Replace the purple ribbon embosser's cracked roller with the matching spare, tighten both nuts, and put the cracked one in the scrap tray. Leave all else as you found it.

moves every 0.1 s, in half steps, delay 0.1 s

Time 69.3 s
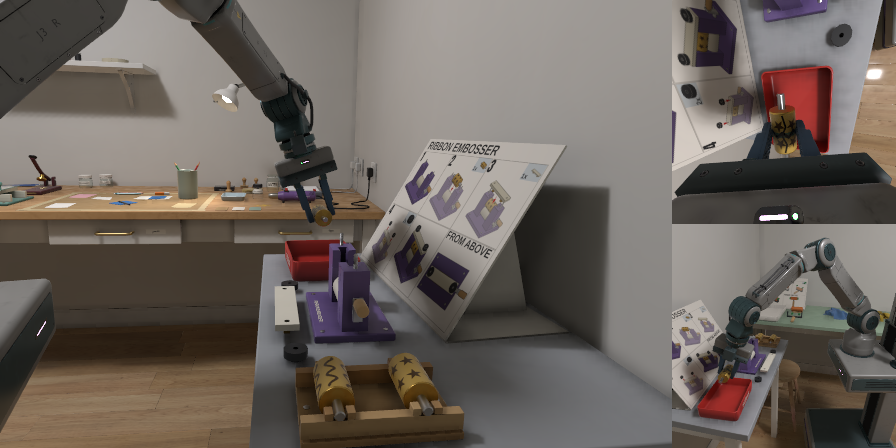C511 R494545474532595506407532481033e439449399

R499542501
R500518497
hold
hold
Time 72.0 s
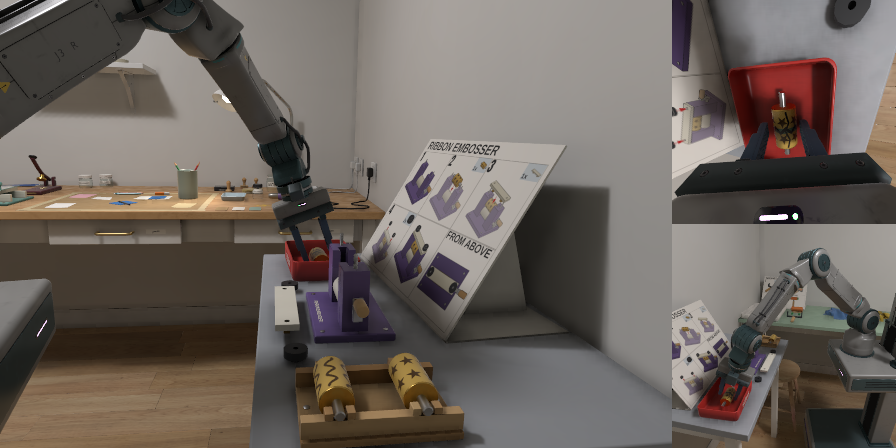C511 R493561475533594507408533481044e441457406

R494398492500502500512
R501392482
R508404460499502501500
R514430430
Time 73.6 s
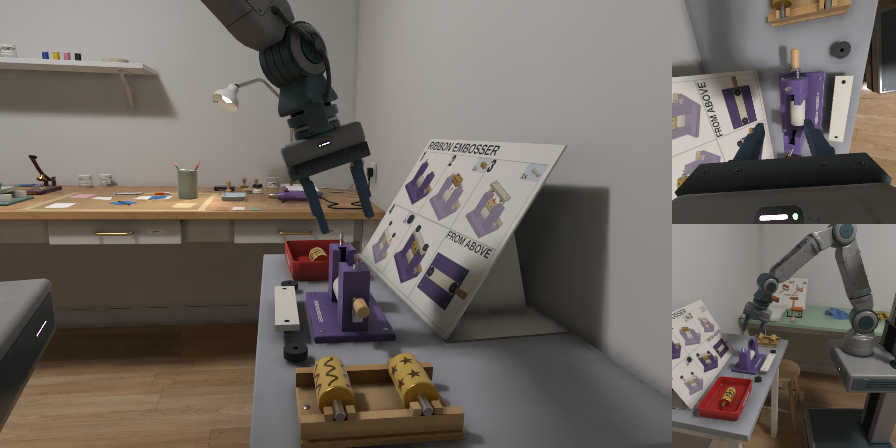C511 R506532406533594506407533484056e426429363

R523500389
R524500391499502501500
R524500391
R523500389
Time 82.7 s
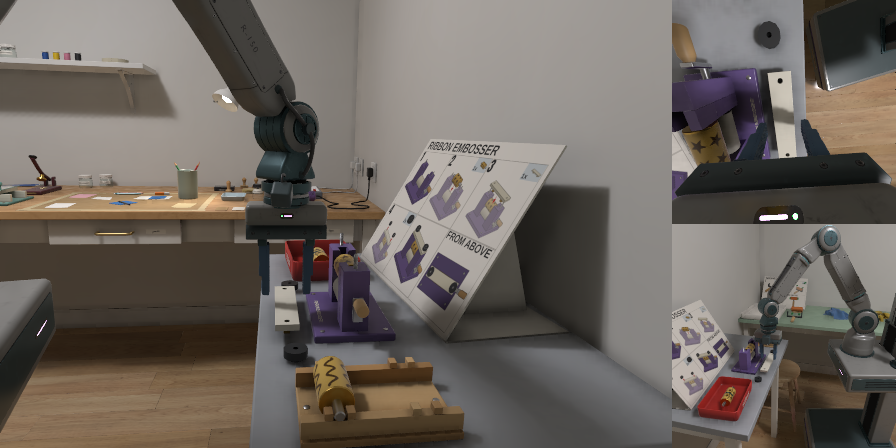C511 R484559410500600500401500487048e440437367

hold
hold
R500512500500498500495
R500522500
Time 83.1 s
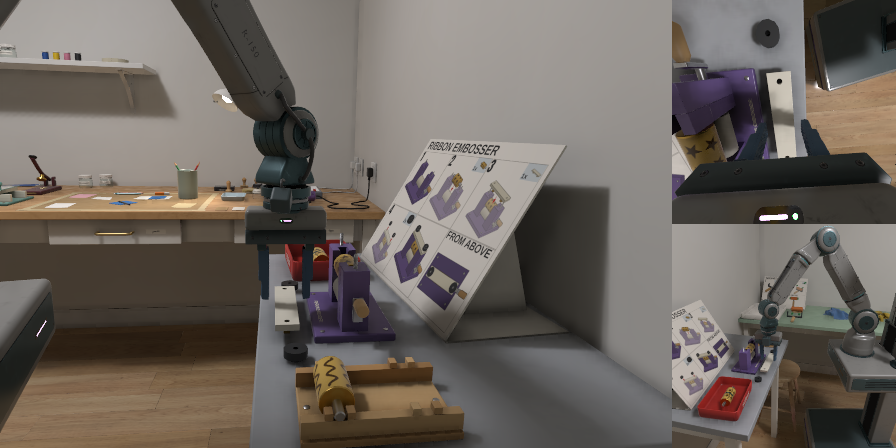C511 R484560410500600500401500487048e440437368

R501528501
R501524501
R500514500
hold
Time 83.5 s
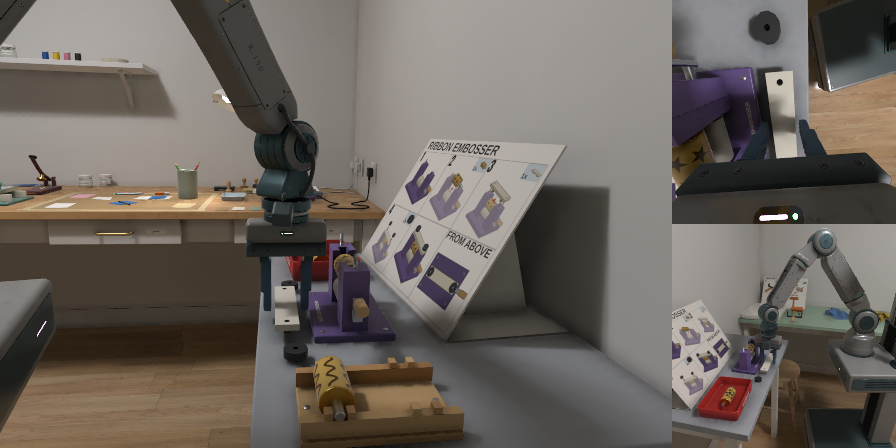C511 R484565410500600500401500486043e443439369

hold
hold
R500500500500500500471
hold
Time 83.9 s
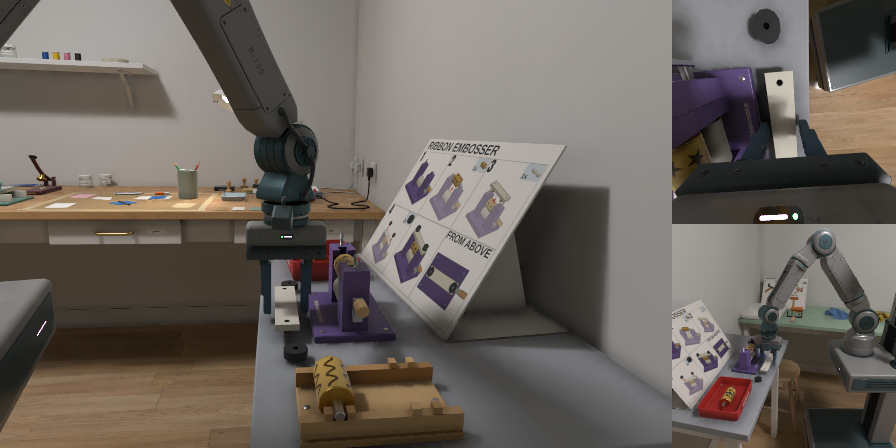C511 R484566410500600500401500486043e443440369

hold
hold
R500486500
R500462500
R500434500
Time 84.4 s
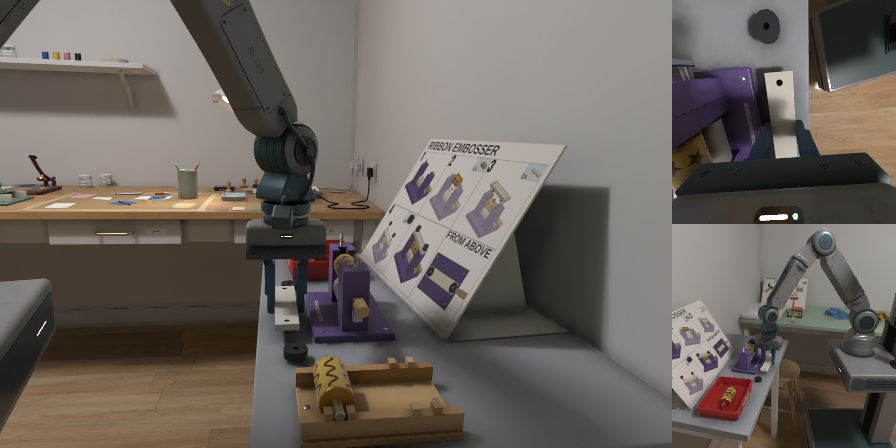C511 R484565410500600500401500486031e443439369

R500412500
R503402500
R511400503
R533414504499500501500
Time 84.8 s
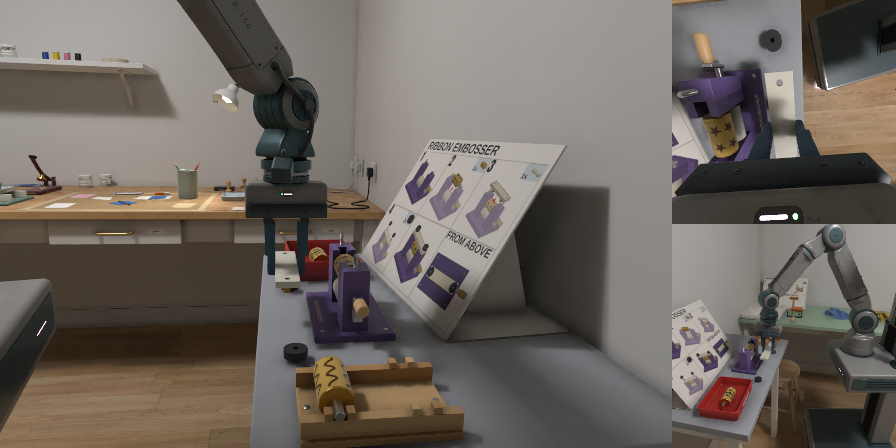C511 R484548410500600500401500486031e433433365

R562438510
R585468512
R594492512
R574512510
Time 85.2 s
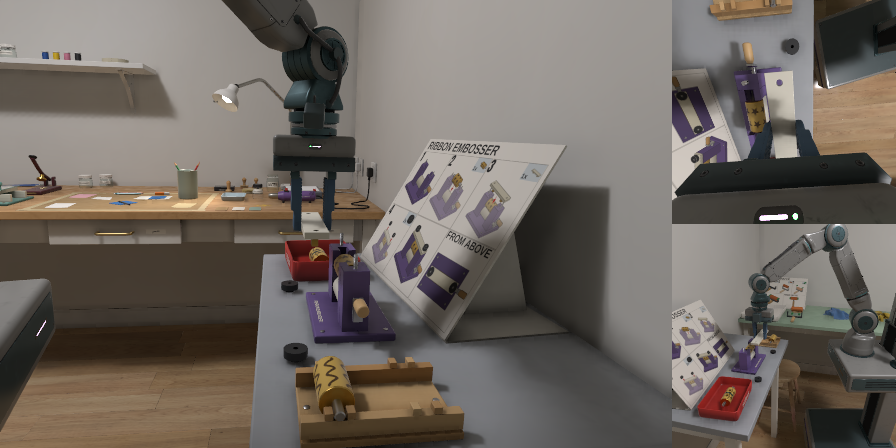C511 R495535411499600500401499486031e435433364

R543528505
R517528502
hold
hold
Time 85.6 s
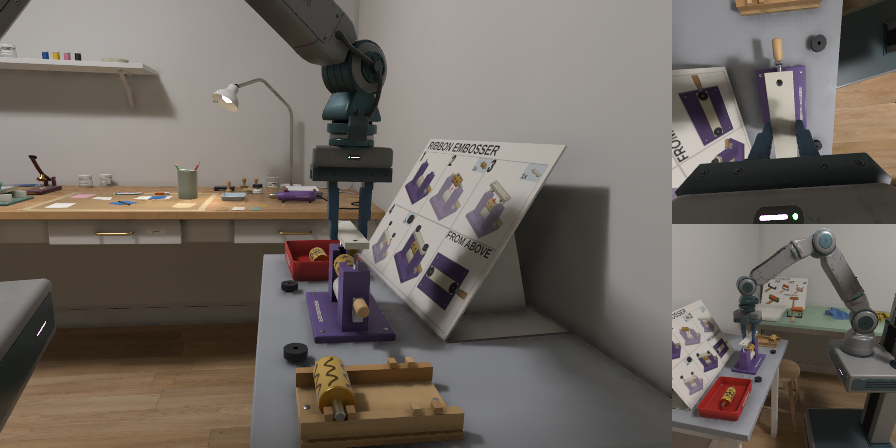C511 R506539413500600500401499486031e444439366

R497500500
hold
R500502500
R500506500
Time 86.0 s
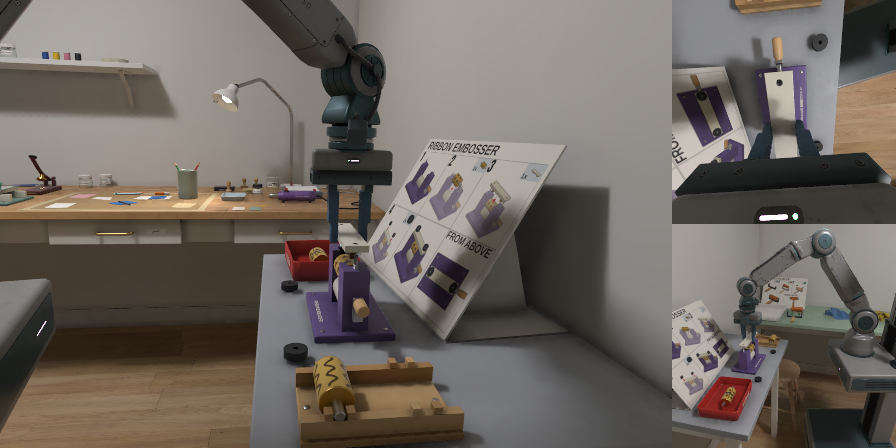C511 R506540413500600500401500486031e444439366

R500510500
R500512500
R500510500
R499510499
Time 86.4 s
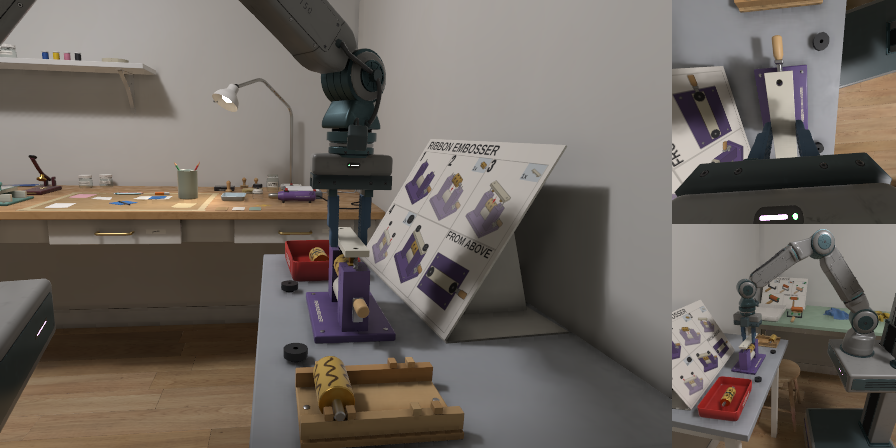C511 R506541413500600500401500486031e445440366

R500510500
R500512500
R500512500
R500510500
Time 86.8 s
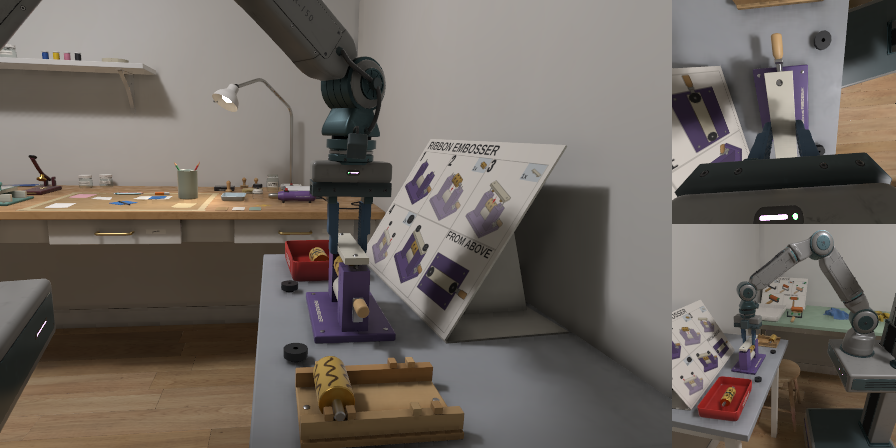C511 R506544413500600500401500486031e446441367

R500510500
R500508500
R499504499
hold
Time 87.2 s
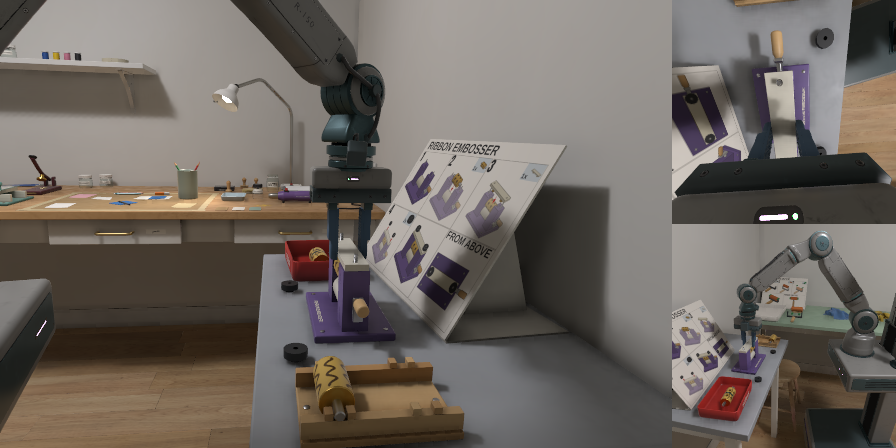C511 R506546413500600500401500486031e446441367

hold
R500500500
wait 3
R500500500500500500515
hold
hold
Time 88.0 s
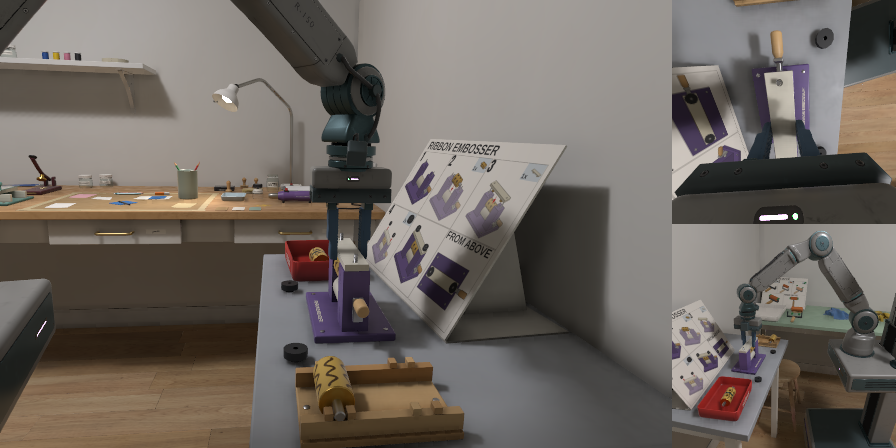C511 R506546413500600500401500486032e446441367

R500484500
R499460499500500500504
R482446519504502496500
R463450547510502490500
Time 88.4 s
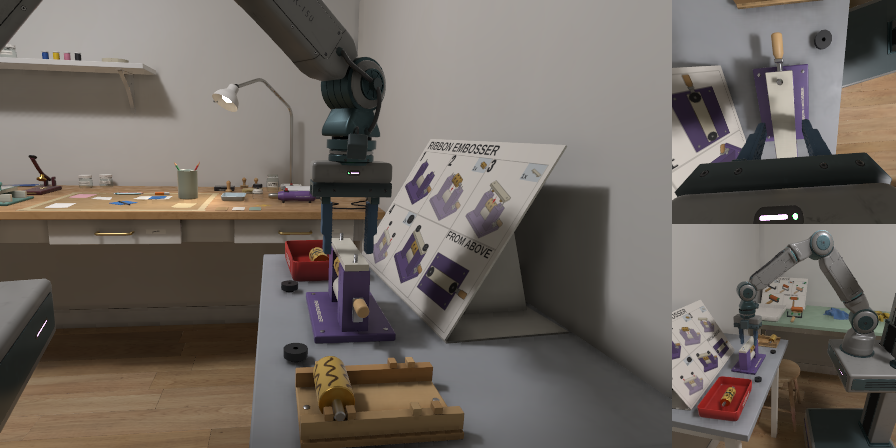C511 R506544413500600500401500486050e445440366

R445466572514500486500
R437484581517500483500
R435502582515500484500
R435516579512500487500
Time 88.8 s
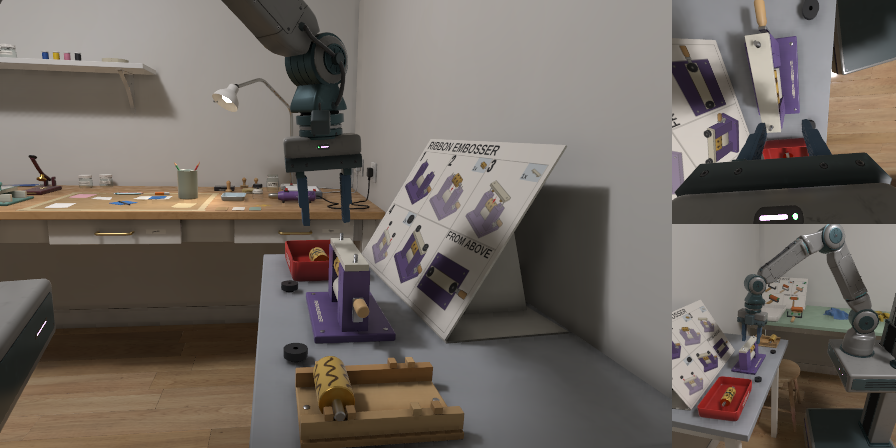C511 R496535426509599509401511487050e434433368

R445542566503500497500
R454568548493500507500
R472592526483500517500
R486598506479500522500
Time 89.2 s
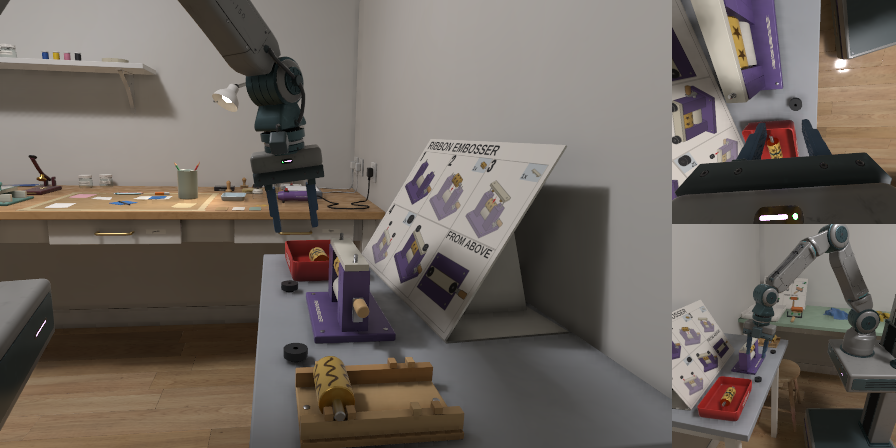C511 R484543440512599511402514488050e433435376

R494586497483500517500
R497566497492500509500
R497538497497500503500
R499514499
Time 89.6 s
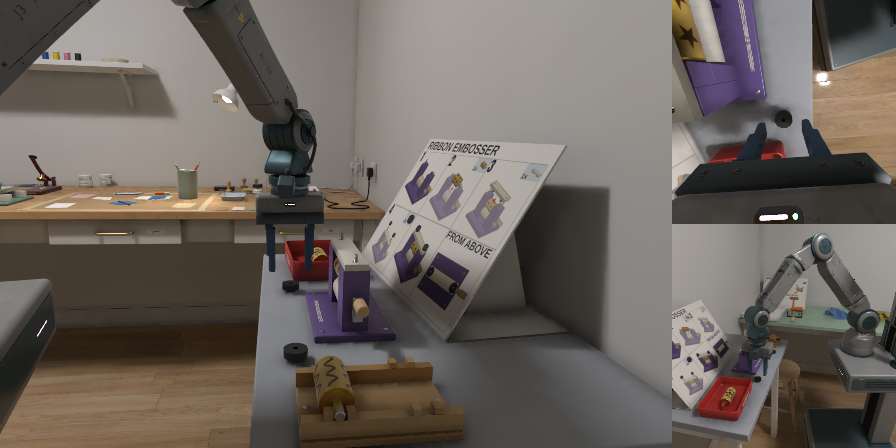C511 R482561440501600500401501487050e444445385

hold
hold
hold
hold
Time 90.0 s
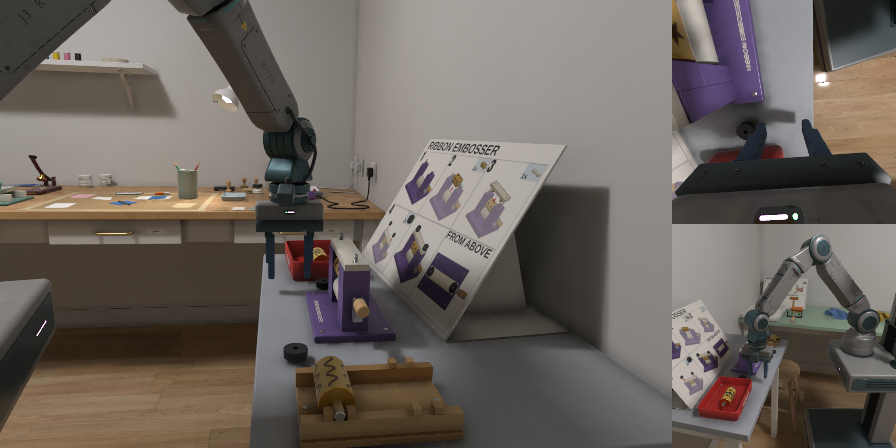C511 R482563440500600500401500487050e445446385

R520500505
R541500512501498501500
R565500518
R575500520500498500494
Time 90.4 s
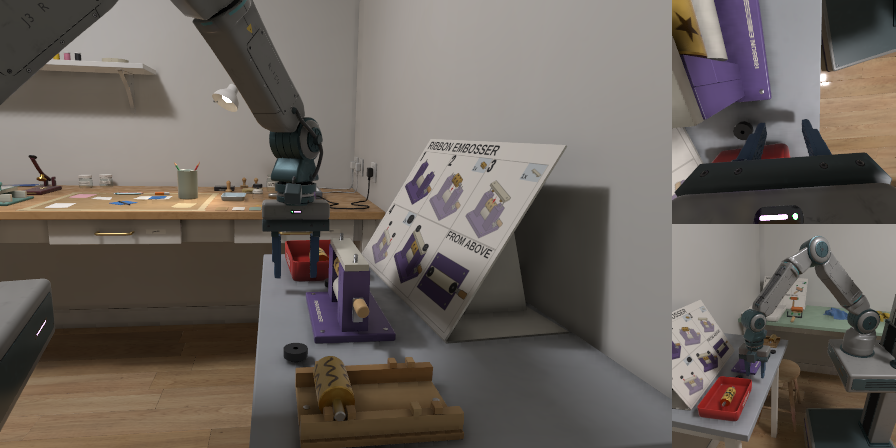C511 R486563442500600500401500487050e447448385

R568508518500498500500
R550518514500498500500
R526524508
R509524503
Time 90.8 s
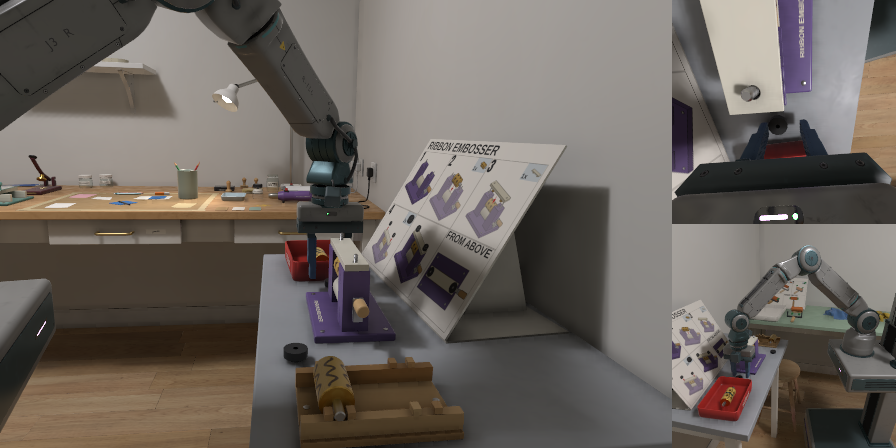C511 R499564445499600500401499485044e454456388

R500516500
hold
hold
hold
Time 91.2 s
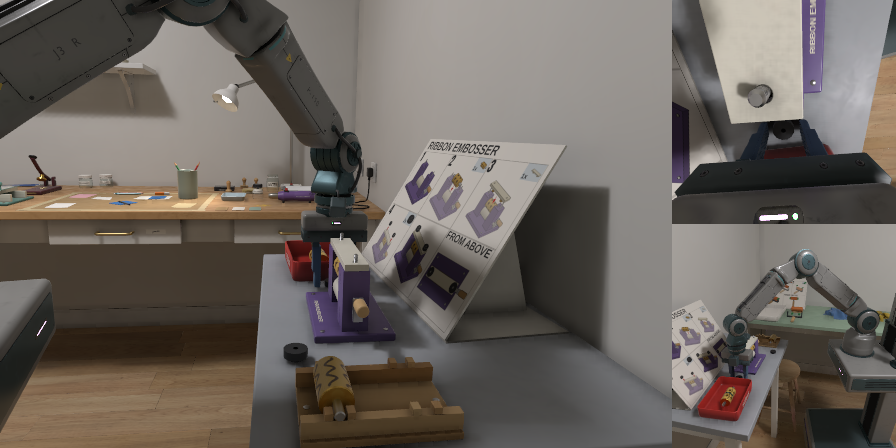C511 R500568446500600500401500485044e456458389

R500500500500500500470
hold
hold
hold
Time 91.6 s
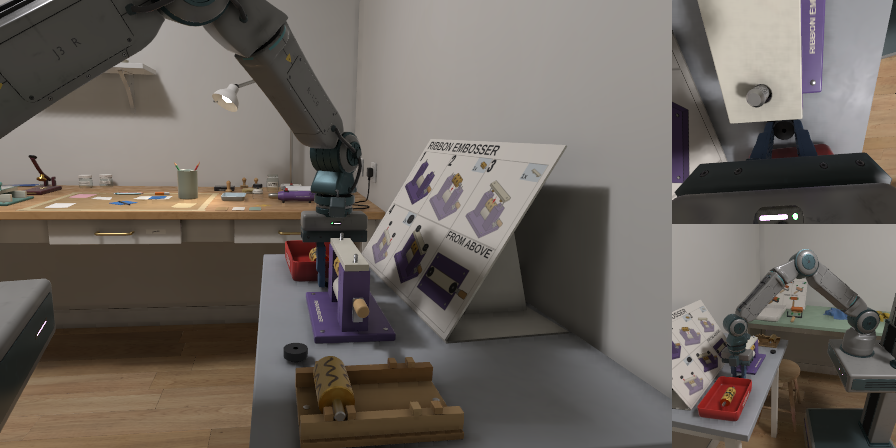C511 R500568446500600500401500485028e456458389

R500496500500498500500
R500474500500492500500
R501446499500482500500
R501418499500466500500
R501402499500450500500
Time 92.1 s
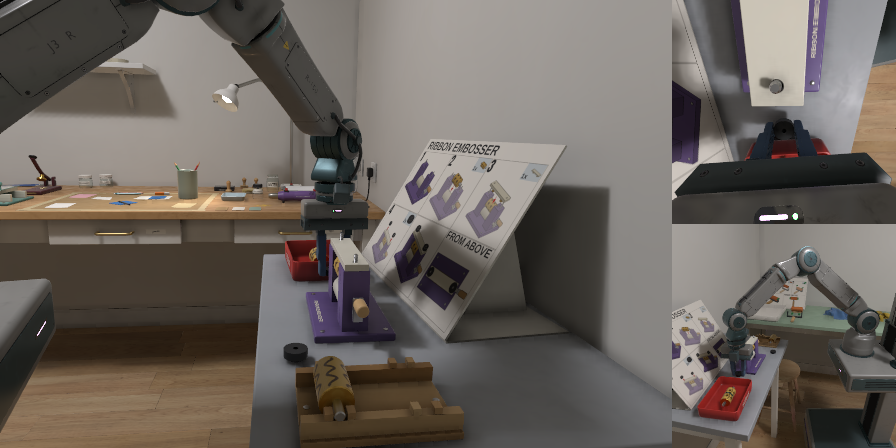C511 R500560446500600500403500476028e454456387

R500394494500438500500
R501396487499430501500
R506414467499416501500
R510438449499404501500
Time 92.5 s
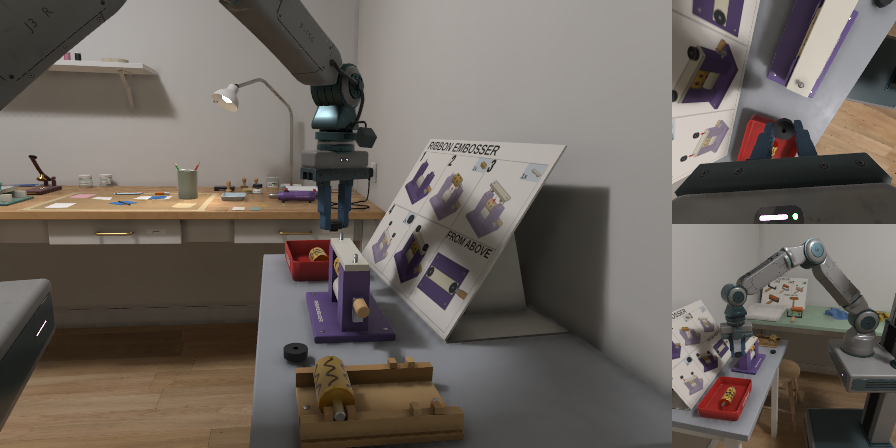C511 R501539444500600500425500434028e451449380

R514466433500400503500
R514492430500404503500
R512518450500430500500
R505532474500462500500
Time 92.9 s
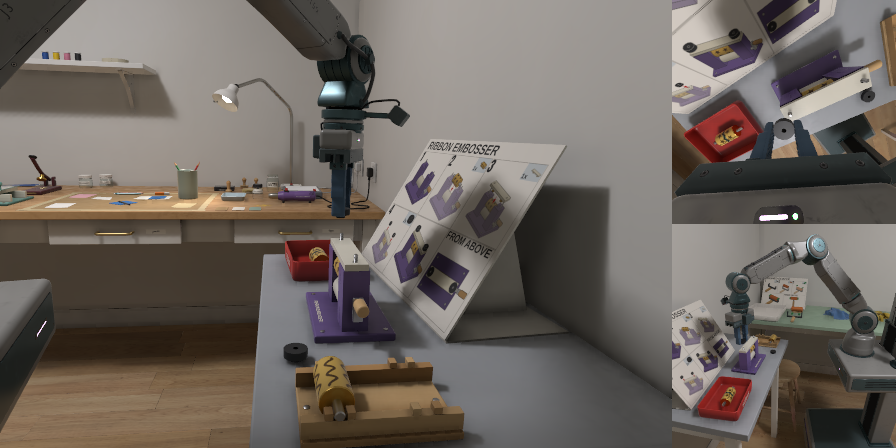C511 R503533430500600500484500401028e451445367

R500526494500484500500
hold
hold
hold
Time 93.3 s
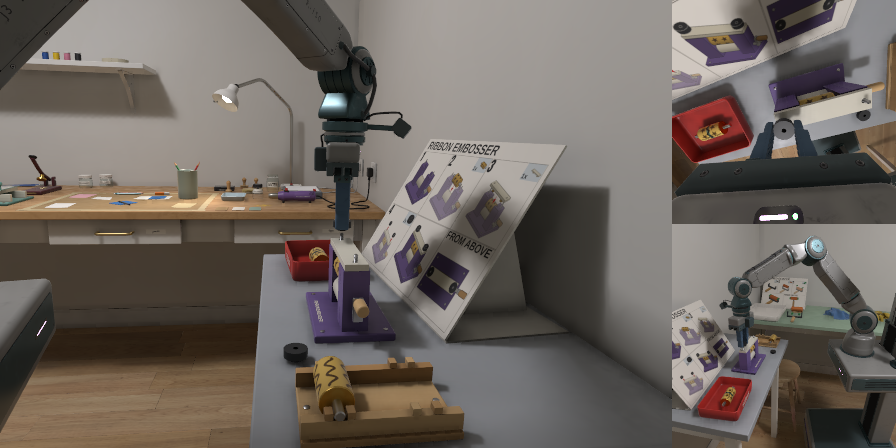C511 R504537429500600500495500400027e453446365

hold
R500504500
R500510500
R500512500
R500512500
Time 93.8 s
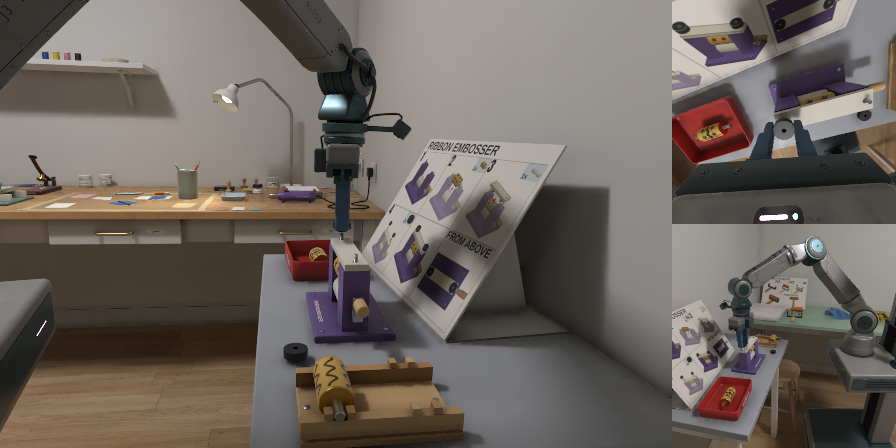C511 R504538429500600500495500400027e453446365

R500512500
R500512500
hold
hold
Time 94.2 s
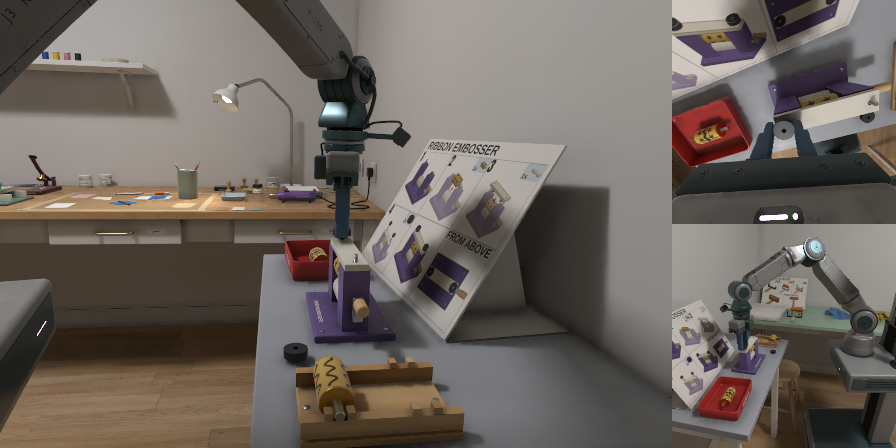C511 R504541429500600500495500400027e454447365

R500504500500546500500
R500504500500594500500
R500504500500616500500
R500504500500616500500
